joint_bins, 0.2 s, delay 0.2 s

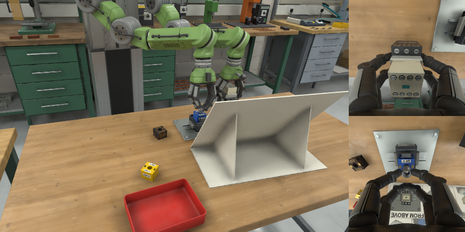R joints -44 34 6 58 134 110 106, 525 166 107, 22 -4 -98, 14 99 -1, 17, tips 18 -17 146, 18 16 146, -18 5 147, -18 -6 146. L joints 21 -13 51 62 43 -124 104, 455 346 82, 0 0 -100, -14 -99 0, 49, tips 18 31 146, 18 -34 146, -18 -34 146, -18 31 146. Torso joints 808. Base. Camera 1198 -315 536, -76 41 -50, 45 89 4

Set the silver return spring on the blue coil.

128 128 127 128 129 126 129 4 128 128 128 128 128 128 128 128 128 128 128 128 128 128 128 128 128 128 128 69 128 128 128 128 128 128 128 128 128 128 128 128 128 128 128 128
